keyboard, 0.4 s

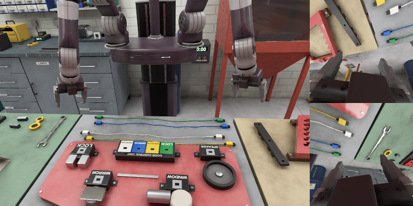R -382 429 738, -29 94 19, -85 -16 -50, 94. L 367 419 708, 32 94 13, -73 16 66, 94. Base. Camera 618, -2 52 85, 100 5 0

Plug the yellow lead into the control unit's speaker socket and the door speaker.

R> d19 f28 s11 i6 q14 j5 L> a25 f31 s21 i5 e14 l6
